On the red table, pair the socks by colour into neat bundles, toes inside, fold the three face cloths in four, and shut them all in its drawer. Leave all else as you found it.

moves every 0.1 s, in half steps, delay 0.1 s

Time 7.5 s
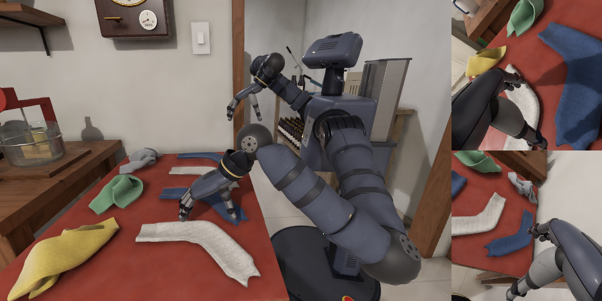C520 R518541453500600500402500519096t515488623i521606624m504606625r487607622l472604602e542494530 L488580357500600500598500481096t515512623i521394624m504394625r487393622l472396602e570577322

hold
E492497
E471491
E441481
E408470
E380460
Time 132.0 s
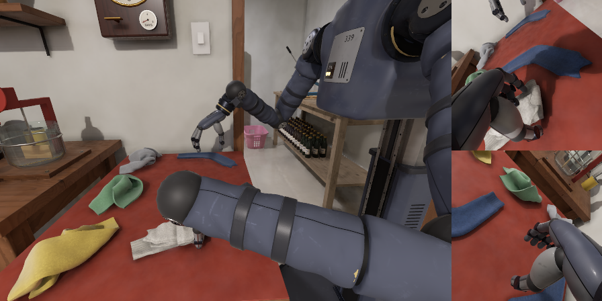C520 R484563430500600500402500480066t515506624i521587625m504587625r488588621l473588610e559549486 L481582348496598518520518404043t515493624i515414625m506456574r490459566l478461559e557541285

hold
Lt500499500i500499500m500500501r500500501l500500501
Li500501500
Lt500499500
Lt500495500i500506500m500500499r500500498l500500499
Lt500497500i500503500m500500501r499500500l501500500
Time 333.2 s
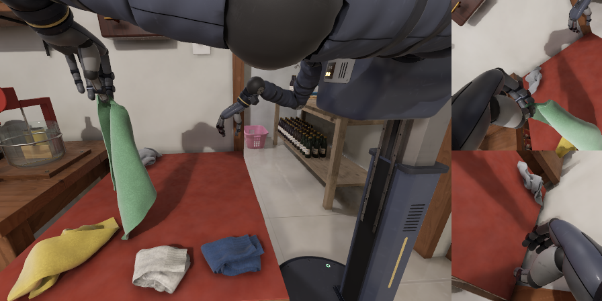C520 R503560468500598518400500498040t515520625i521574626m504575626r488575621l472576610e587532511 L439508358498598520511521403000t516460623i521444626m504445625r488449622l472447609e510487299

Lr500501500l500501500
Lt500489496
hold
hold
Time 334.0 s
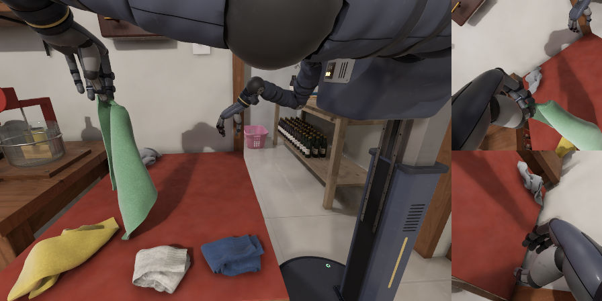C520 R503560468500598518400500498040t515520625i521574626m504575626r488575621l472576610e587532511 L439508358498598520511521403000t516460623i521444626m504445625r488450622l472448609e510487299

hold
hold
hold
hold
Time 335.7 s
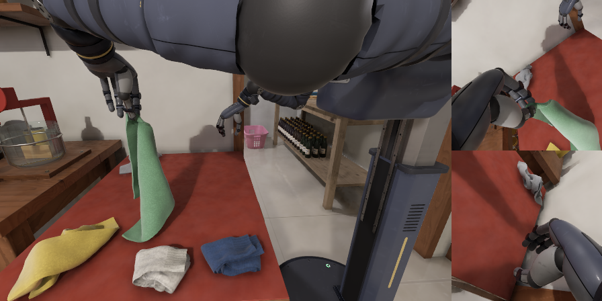C520 R503560468500598518400500498040t515520625i521574626m504575626r488575621l472576610e587532511 L450521368498599514511514402000t516460623i521444626m504445625r488450622l472448609e514494294

L540546540496500500500
L540548538496500500500
L540546538496500500500
L540546538496500498500
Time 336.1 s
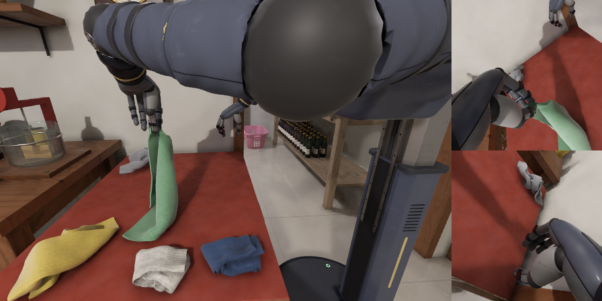C520 R503560468500598518400500498040t515520625i521574626m504575626r488575621l472576610e587532511 L458531376498599510511511401000t516460623i521444626m504445625r488450622l472448609e515499293

L538544540496500498500
L540546540496500500500
L540546540496500500500
L540546540496500498500e499514510
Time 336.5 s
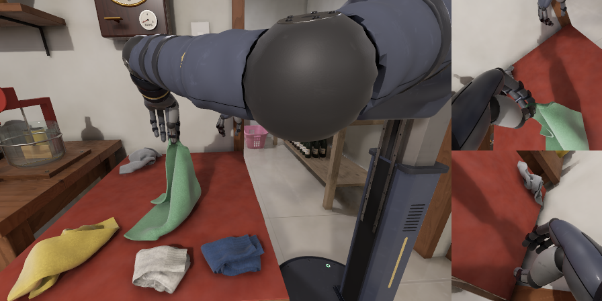C520 R503560468500598518400500498040t515520625i521574626m504575626r488575621l472576610e587532511 L467541384499600507511507401000t516460623i521444626m504445624r488450622l472448609e516503295

L538546540496500500500e497512512
L540546540496500500500
L542546540496500498500
L540544540496500498500
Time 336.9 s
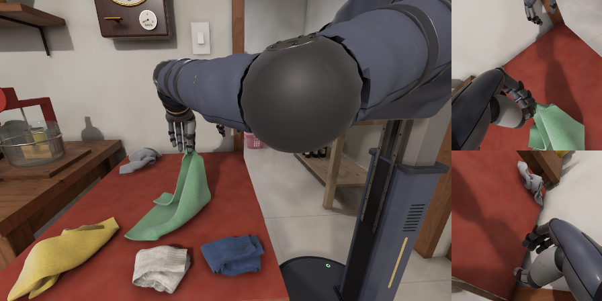C520 R503560468500598518400500498040t515520625i521574626m504575626r488575621l472576610e587532511 L475551393499600504511504401000t516460623i521444626m504445624r488450622l472448609e515506298

L538544540496500500500
L540546540494500500500
L540546540494500500500
L540544540496500500500
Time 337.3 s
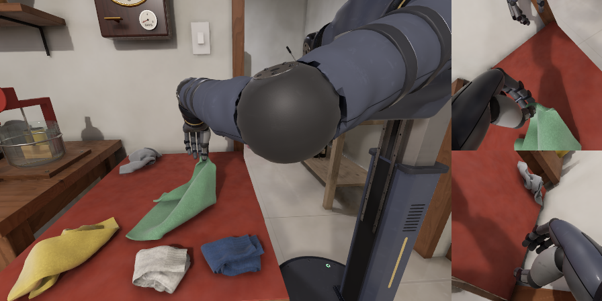C520 R503560468500598518400500498040t515520625i521574626m504575626r488575621l472576610e587532511 L484561401500600500511500401000t516460623i521444626m504445624r488450622l472448609e514511304

L540544540494500500500
L540544540494500498500
L540546542494500498500
L538546542494500500500
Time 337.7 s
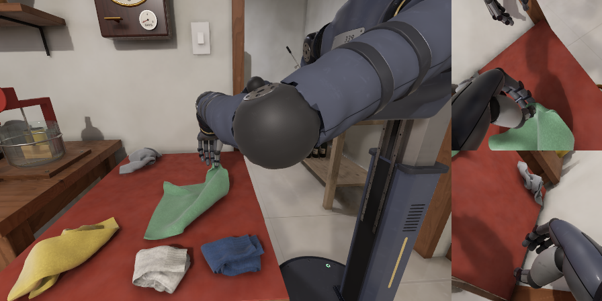C520 R503560468500598518400500498040t515520625i521574626m504575626r488575621l472576610e587532511 L493570409501600496511496401000t516460623i521444626m504445624r488450622l472448609e514516312

L538544540494500500500e496518542
L536542536494500498500
L528534531494500500500
L519524523496500500500
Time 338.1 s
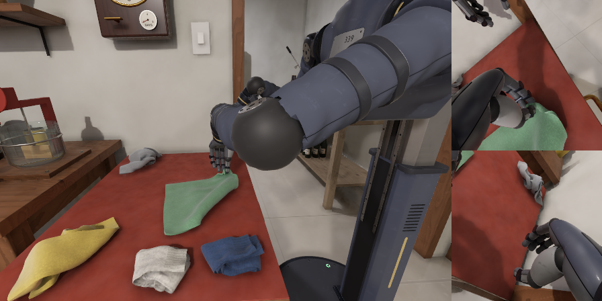C520 R503560468500598518400500498040t515520625i521574626m504575626r488575621l472576610e587532511 L500579417501600491511491401000t516460623i521444626m504445624r488450622l472448609e513520320

L513516513
L506508506
hold
hold
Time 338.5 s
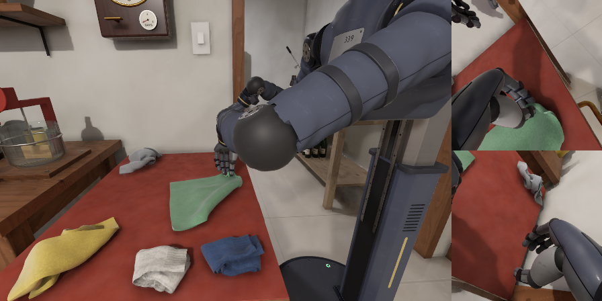C520 R503560468500598518400500498040t515520625i521574626m504575626r488575621l472576610e587532511 L503582420501599490511490401000t516460623i521444626m504445624r488450622l472448609e514522322

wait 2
L502500500t500489496i499508497
L502500502t500496498i499503498m500499500r500496500l500496500
L502502502t499503500i500498499m500496500r500492500l500494500
L502502502t499506501i500496500m500495501r500490500l500491500
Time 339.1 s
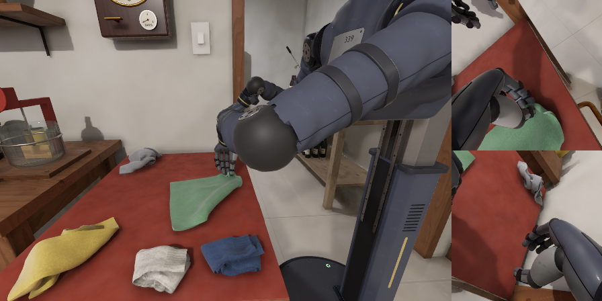C520 R503560468500598518400500498040t515520625i521574626m504575626r488575621l472576610e587532512 L503583420501600490511490401002t516461623i521443625m504444624r488447622l472445609e514522323

L502502502t499509501i500494500m500493501r500492500
L502500504t499508501i500494500m500494501r500494500l500493500
L502500504i500495500m500495500r500495500l501494500
L502502502t500503500r500496500l501494500
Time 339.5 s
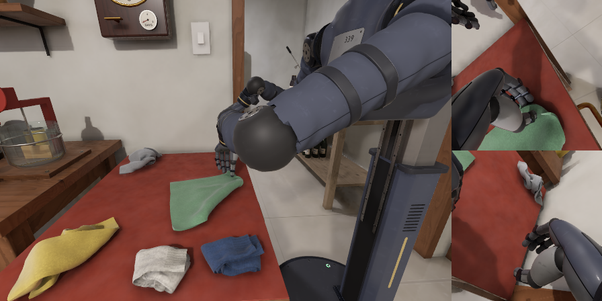C520 R503560468500598518400500498040t515520625i521574626m504575626r488575621l472576610e587532511 L503583421501600490511490401018t515470624i521437625m504436625r488437622l472436609e514522323

L502502502t500503500i500497500m500497500r500495500l500495500
L502502502t500503500i500497500m500497500l500496500
L502502502t500505500i500495500m500496500r500495500l500495500
L502502502l500497500
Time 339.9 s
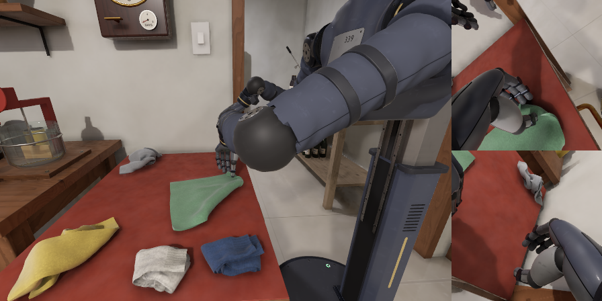C520 R503560468500598518400500498040t515520625i521574626m504575626r488575621l472576610e587532511 L504583421501599490511490401025t515473624i521433625m504433625r488432622l473430609e514522324

Li500498500m500498500
hold
hold
L500490500502500500500i500499500m500499500l500499500
L502478498504496500500t500503500i500497500m500497500r500498500l500497500
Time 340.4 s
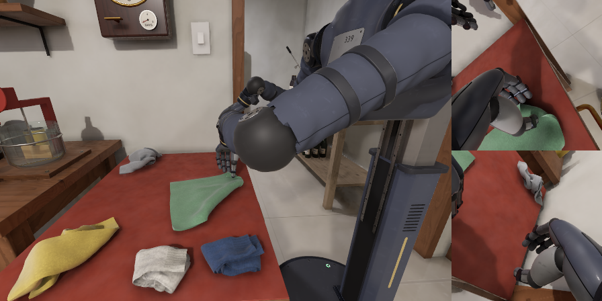C520 R503560468500598518400500498040t515520625i521574626m504575626r488575621l472576610e587532511 L504583422501600491511491401030t515476624i521431625m504431625r488430622l472428609e514522324

L502460496510492501500
L502448494514490503500r500498500
L502450492512486503500
L501458484506482502500
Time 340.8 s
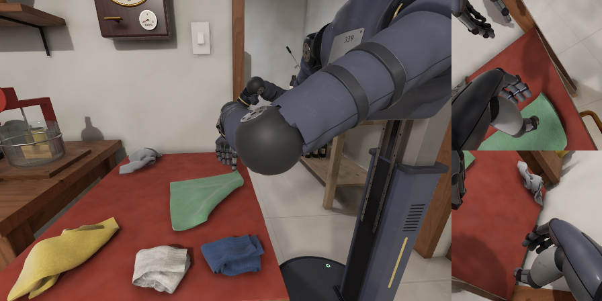C520 R503560468500598518400500498040t515520625i521574626m504575626r488575621l472576610e587532511 L504573421500600499519499402036t514478624i521428625m504428625r488428622l472426609e515521318

L498466470502480500500
L497472454500478500500
L497478438500476500500
L496480424500476498500
